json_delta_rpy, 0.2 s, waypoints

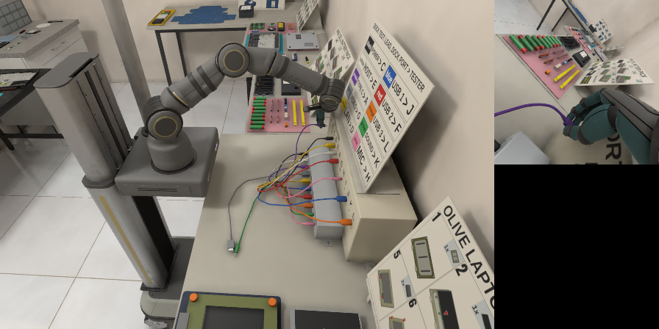R 555 219 138, 5 0 -100, 0 100 0, 7, tips 14 29 105, 20 49 105, 6 48 105. Base. Camera 389 -711 776, -9 74 -67, 100 8 -5

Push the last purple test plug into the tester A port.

{"arm": {"position": {"x": 2.8, "y": 0.0, "z": -0.5}, "rotation": {"roll": 0.7, "pitch": -2.3, "yaw": 5.7}, "grip": 0.00, "thumb": {"thumb_x": 2.4, "thumb_y": 21.6, "thumb_z": -8.4}, "index": {"index_x": -1.6, "index_y": -9.8, "index_z": -3.3}, "middle": {"middle_x": -1.3, "middle_y": -10.1, "middle_z": -4.7}}, "base": {"forward": 0.0, "left": 0.6, "turn_left": 0.0}}
